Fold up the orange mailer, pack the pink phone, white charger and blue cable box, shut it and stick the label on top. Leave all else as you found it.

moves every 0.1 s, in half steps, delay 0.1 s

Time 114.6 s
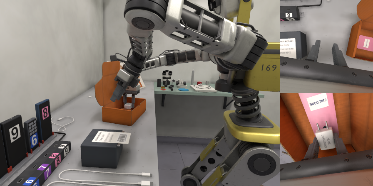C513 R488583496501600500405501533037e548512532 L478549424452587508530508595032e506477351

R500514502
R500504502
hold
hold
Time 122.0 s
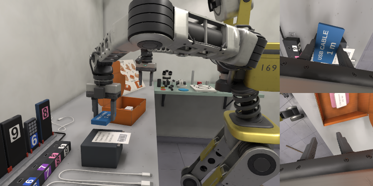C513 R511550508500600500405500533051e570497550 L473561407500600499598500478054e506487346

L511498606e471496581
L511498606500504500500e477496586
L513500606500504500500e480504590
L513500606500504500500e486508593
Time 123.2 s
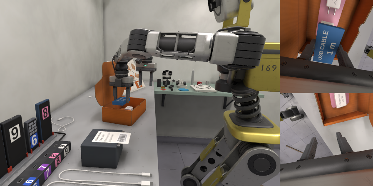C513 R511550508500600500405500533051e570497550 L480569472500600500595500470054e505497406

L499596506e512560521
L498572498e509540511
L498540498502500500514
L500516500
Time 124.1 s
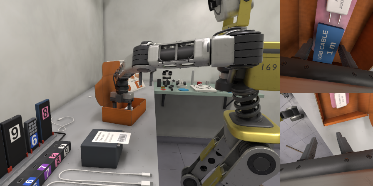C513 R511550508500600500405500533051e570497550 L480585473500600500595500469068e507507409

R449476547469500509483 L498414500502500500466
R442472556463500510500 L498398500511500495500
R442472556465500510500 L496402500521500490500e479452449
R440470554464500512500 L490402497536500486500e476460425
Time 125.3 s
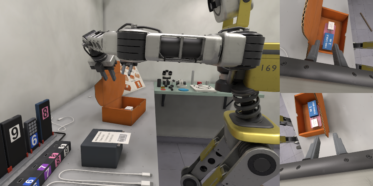C513 R479539533484578440405504530034e556502541 L464534459522579558595497468034e499497372

L431500430e500494500
L443518448
L459534473
L479528492
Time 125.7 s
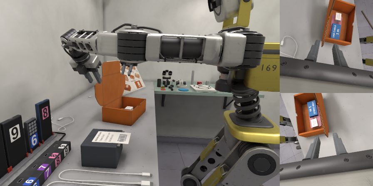C513 R479539533484579441405504531034e556502541 L452537447522579558595497468034e499498374

L492512497
hold
hold
hold
hold
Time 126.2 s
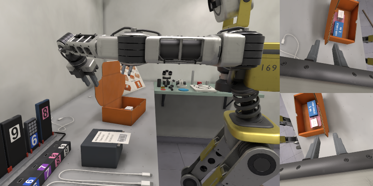C513 R479539534484579441405504531034e556502541 L451539447522579558595497468034e499499375

R498518486500500502500 L507516513
R495534473 L513534526
R495542469 L515542532
R495536471502500502497 L513538528500498502497
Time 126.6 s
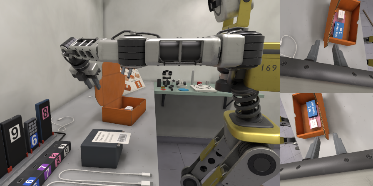C513 R479545529483579441405503531034e557505542 L453545451522579558595497469034e499502376

R498522484 L508522517
R498506496500502500497 L502506504502500500497
R500500500 L500500500
R500500498500500500497 L500500498500500500497
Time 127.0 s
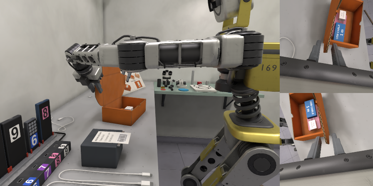C513 R478548527482579441405502532029e558507543 L454548453521579558595498469028e499504376

L500500500
R500500500500500500497 L500500500500500500497
hold
R500500500500500500497 L500500500500500500497
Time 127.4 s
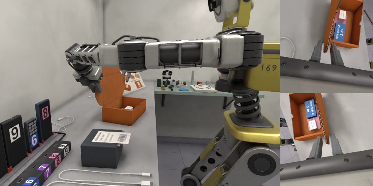C513 R478548527482579441405502532023e558507543 L454548453521579558595498469022e499504376

hold
R500500500500500500497 L500500500500500500497
hold
R500498500500500500497 L500500500500500500497
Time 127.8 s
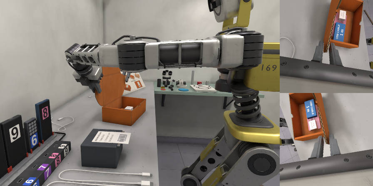C513 R478548527482579441405502532017e558507543 L454548453521579558595498469016e499504376

hold
R500500500500500500497 L500500500500500500497
hold
R500500500500500500497 L500500500500500500497
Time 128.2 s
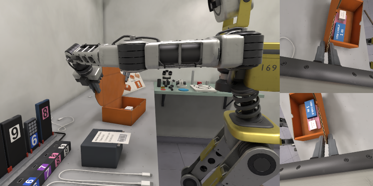C513 R478548527482579441405502532011e558507543 L454548453521579558595498469010e499504376

hold
R500500500500500500497 L500500500500500500497
hold
R502500500500502500500e508494505 L502500500500496500500
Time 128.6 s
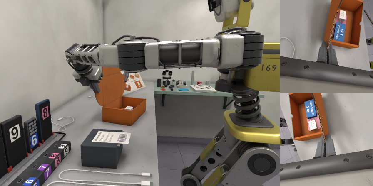C513 R478548527482579441405502532002e558507543 L454548453521579558595498469002e499504376

R508500497500522500500e541496529 L508500497498478500500
R515500494500542500500 L517500496498458502500e506488424
R519500490502552500507 L523500496498448502507e508478424
R519500488502554500500 L524500499498448500500e509468441
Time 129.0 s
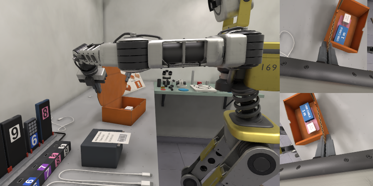C513 R481548525467579449417501556002e571506551 L457548453503579561600499496002e500501363

R518500486500552500500 L524500501498448500500
R516500486500552500500 L524500503498446500500
R514500483500554498500 L521500506498446498500
R512500481500554498500 L521500508498448498500
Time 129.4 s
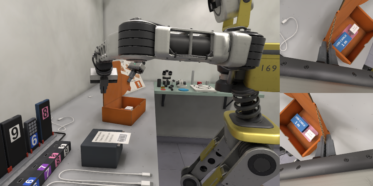C513 R485548522449579466446501584003e583505555 L462548453478579557594500535002e502493356

R510500479500552500500 L521500510498448498500
R508500479500552500500 L521502512500448498500
R504500478500552500500 L519502514500446500500
R502500478500552500500 L516500518500446500500e492486553
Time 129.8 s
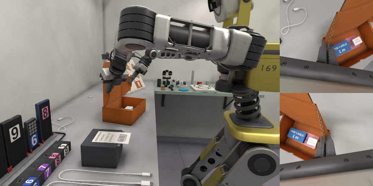C513 R487548517440579490483500598003e584504556 L466548456457579544572500569002e501487362

R500500478500554500500 L514500520500448498500e493488564
R498500478500554500500e448498482 L512500519500448498500
R494500479498552500500 L510500521500448500500
R496502481500548504500 L510502519502450502500
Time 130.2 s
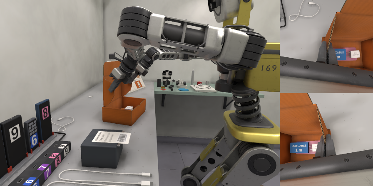C513 R486548513440579515523500597003e574504552 L469548460443579524539500592002e500485377

R508510485504530517500 L517510508506470517500
R521518488509510531500 L523518496511490531500
R527522491512500538500 L527522491512498538500
R525524493514500538500 L525524491512500538500
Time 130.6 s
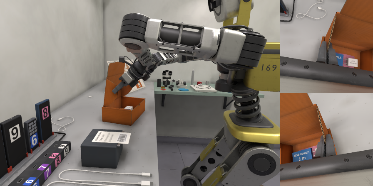C513 R490551510428564527536501593003e574509551 L474551460426564521526499596002e500489383

R523526494514500538500 L521526492512500538500e499532524
R521526494514500538500 L521528494512500538500e501538530
R519528496512502536500e509540493 L519530494512498538500e504548537
R515526496512502534500e503538490 L517530496512498534500e508550537
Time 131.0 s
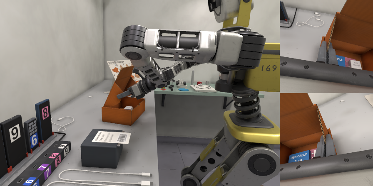C513 R495557508413537532535503593003e578519551 L478556459411537526527498596003e500498390

R508516497508500521500 L510518497508500521500
L504508498
hold
hold
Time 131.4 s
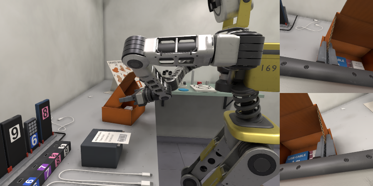C513 R496559508410528533535504594003e579522550 L480559458408527527527497596002e500502393

hold
hold
R498498500 L500502500
hold
R498498502
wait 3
R500500500502502500526
hold
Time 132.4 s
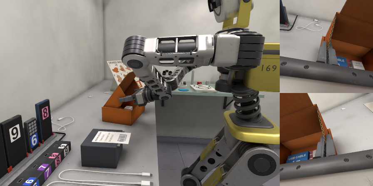C513 R496559508410528533535503594003e579522550 L480559458408527527527497596002e500502393

hold
hold
R519498492
R555490480
